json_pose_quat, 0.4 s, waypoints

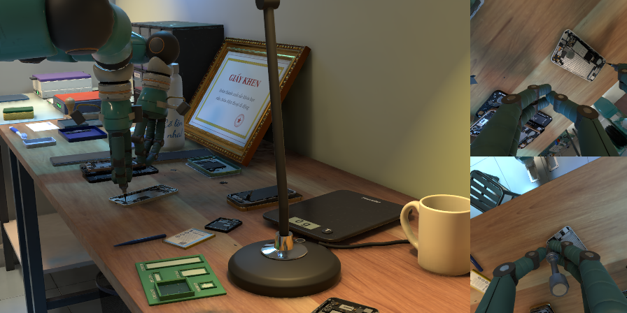R 495 -112 62, 0 0 -100, 33 94 0, 4, tips 0 -11 145, 12 8 146, -12 12 145. L 581 20 57, -28 -12 -95, -70 -65 29, 0, tips 0 4 145, 12 -4 146, -12 -5 146. Base. Camera 172 -1256 391, 43 87 -25, 90 -45 -2
{"right": {"position": [0.495, -0.112, 0.062], "rotation": [0.002, 0.167, 0.986, -0.002], "gripper": 0.004, "thumb": [0.000, -0.011, 0.145], "index": [0.012, 0.008, 0.146], "middle": [-0.012, 0.012, 0.145]}, "left": {"position": [0.581, 0.020, 0.057], "rotation": [0.115, 0.903, -0.400, -0.106], "gripper": 0.000, "thumb": [0.000, 0.004, 0.145], "index": [0.012, -0.004, 0.146], "middle": [-0.012, -0.005, 0.146]}, "base": [0.000, 0.000, 0.000]}

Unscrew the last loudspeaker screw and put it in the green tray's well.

{"right": {"position": [0.495, -0.112, 0.058], "gripper": 0.000, "thumb": [0.000, 0.003, 0.139], "index": [0.012, 0.003, 0.144], "middle": [-0.012, -0.005, 0.138]}, "left": {"position": [0.581, 0.020, 0.056], "thumb": [0.000, 0.003, 0.144], "index": [0.012, -0.003, 0.146], "middle": [-0.012, -0.004, 0.145]}}
